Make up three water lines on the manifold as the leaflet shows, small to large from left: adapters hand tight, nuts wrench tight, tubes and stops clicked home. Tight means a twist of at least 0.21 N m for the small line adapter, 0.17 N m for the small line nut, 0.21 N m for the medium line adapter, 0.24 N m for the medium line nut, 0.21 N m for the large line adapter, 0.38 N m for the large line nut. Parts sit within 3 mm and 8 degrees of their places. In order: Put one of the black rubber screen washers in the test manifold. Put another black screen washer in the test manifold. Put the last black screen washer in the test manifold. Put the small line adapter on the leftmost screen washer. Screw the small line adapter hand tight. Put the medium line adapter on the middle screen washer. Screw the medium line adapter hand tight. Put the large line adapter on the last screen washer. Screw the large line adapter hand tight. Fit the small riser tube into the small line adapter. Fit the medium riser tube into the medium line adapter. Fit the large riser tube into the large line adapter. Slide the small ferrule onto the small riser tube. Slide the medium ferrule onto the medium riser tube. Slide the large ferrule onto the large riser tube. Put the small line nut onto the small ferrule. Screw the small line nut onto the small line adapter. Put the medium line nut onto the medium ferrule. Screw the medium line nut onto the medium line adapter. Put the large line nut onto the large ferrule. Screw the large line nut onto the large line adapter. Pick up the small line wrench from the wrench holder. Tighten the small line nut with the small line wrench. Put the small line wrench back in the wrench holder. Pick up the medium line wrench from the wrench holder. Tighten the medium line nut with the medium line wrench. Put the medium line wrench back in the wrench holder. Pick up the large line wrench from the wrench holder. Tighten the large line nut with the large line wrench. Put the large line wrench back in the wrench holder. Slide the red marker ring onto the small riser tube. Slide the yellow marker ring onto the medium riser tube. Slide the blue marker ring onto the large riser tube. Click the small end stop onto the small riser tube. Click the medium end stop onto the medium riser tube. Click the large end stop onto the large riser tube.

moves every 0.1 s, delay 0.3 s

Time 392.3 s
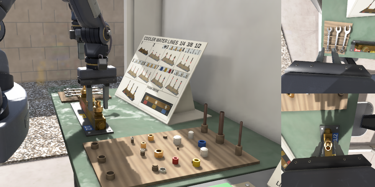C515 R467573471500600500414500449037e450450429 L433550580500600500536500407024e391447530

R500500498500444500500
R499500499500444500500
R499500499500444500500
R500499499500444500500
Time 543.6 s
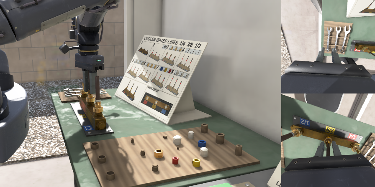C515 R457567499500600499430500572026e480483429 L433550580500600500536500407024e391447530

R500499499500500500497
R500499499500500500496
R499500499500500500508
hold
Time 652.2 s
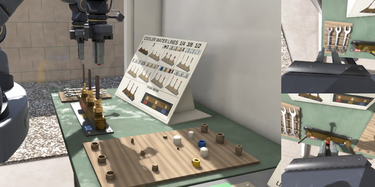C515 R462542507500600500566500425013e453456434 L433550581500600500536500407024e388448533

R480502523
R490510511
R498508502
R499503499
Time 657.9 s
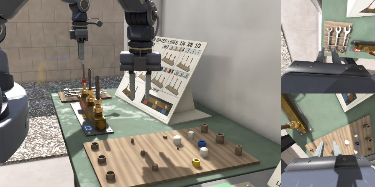C515 R502560452500600500600500501029e475456394 L433550580500600500536500407024e388448533

R532515456500490500500
R531515457500490500500
R530516457500489500500
R529516458500489499500
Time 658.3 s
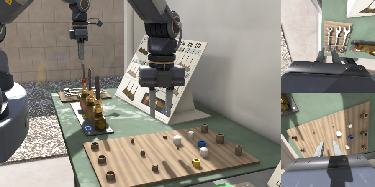C515 R516567434500600500598500518029e480461382 L433550580500600500536500407024e388448533

R527517462500491499500
R517518475500494500500
R507516488
R502510496
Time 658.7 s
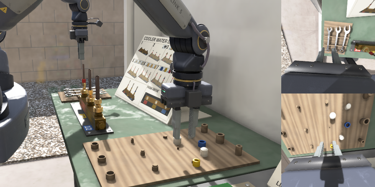C515 R529574416500600500594500533029e483468372 L433550580500600500536500407024e388448533

R500503499500500499500
hold
hold
hold
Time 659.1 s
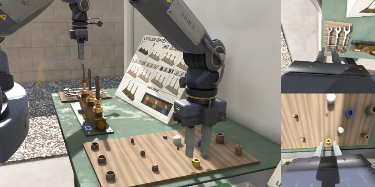C515 R534580409499600500593501538029e486474370 L433550580500600500536500407024e388448533

R499499500
R499499501
hold
hold
hold
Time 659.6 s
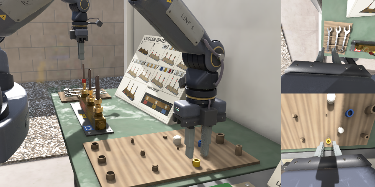C515 R534580409500600500593500538029e486474370 L433550580500600500536500407024e388448533

R499501500500497500500
R499503500500494500500
R500507499500493500500
R500511499500494500500
R499511500500496500500
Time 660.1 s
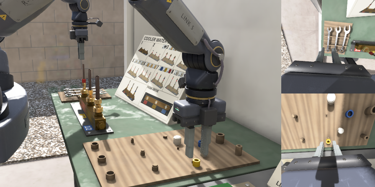C515 R534581409500600500592500540029e486474370 L433550580500600500536500407024e388448533

R499508500
hold
R499501499
R499500500500500499484
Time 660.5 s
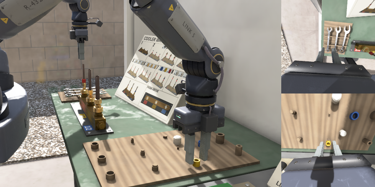C515 R534585409499600500588501547029e488477370 L433550580500600500536500407024e388448533

hold
R500499500500500500500
hold
hold
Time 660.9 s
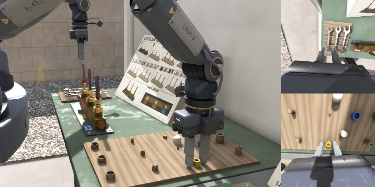C515 R534586409500600500588500547029e488477370 L433550580500600500536500407024e388448533

hold
R498491500500500500496
R497482501
R492469508500502500500
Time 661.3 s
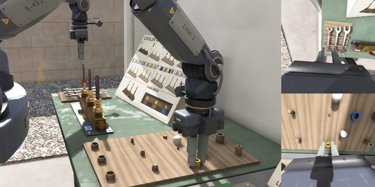C515 R534586410500600500588500547016e488477370 L433550580500600500536500407024e388448533

R485462517500504500500
R476465527500506500500
R469475534500508501500e490481513
R466481538500509500500
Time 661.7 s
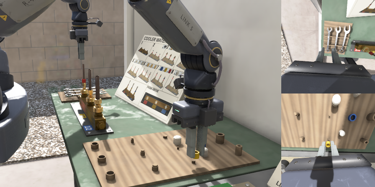C515 R533579411500600500589500546016e486473370 L433550580500600500536500407024e388448533

R467483539500509500500
R466482539500509500500
R466482539500509501500
R465482540501510501500
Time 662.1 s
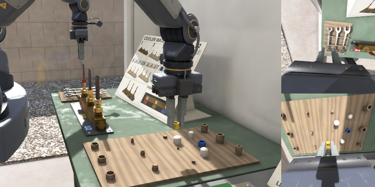C515 R521567425500600500593500536016e480463376 L433550580500600500536500407024e388448533

R466483539501510500500
R466483539500509500500
R465483539500509500500
R465483540500509500500
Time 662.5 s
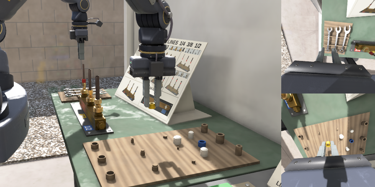C515 R506559442500600500597500523016e476456385 L433550580500600500536500407024e388448533

R466483539500509501500
R466482539500509501500
R466482539501509500500
R466483538501509500500e490499526
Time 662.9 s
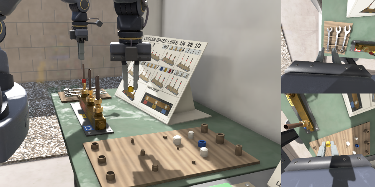C515 R492552459500600499600500509016e471452396 L433550580500600500536500407024e388448533

R466483539500510500500e490501527
R466482539500510500500
R465482539500509500500
R467484537501508500500
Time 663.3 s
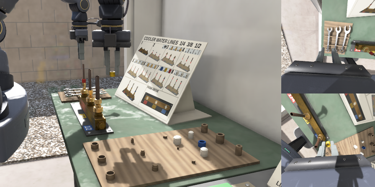C515 R477545476500600500600500495016e466450407 L433550580500600500536500407024e388448533

R469488535501508500500
R479498523501506500500
R490508510500503500500
R497508503
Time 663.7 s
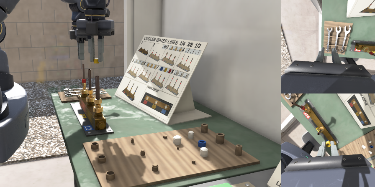C515 R462538493500600499598500482016e459451420 L433550581500600500536500407024e388448533

hold
R499500498
hold
R499500499
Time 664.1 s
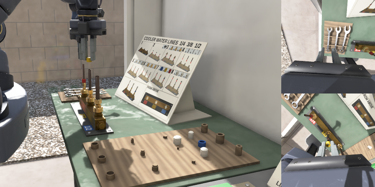C515 R457539500500600499597500476016e456453427 L433550580500600500536500407024e388448533

R500504499
R499508498
R499511498
R500511498
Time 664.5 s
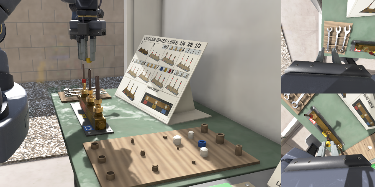C515 R456539500500600500597500476016e456453427 L433550580500600500536500407024e388448533

R500510498
R500509499
R499512499
R499516499
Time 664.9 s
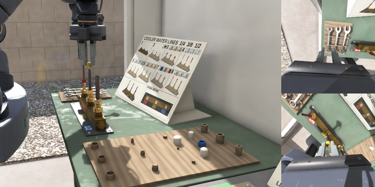C515 R456544500500600499597500476016e457454428 L433550580500600500536500407024e388448533

R499523499
R499528499
R499529498
R499524498
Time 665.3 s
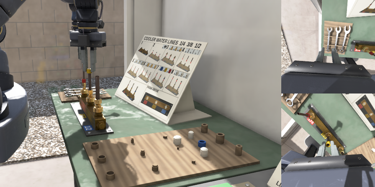C515 R456549500500600499597500476016e458456430 L433550580500600500536500407024e388448533

R499515499
R499508499
hold
hold
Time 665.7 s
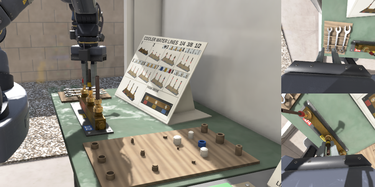C515 R457561500500600499597500476016e459460434 L433550581500600500536500407024e388448533

hold
R499500499500500500515
R499500499500500500513
hold
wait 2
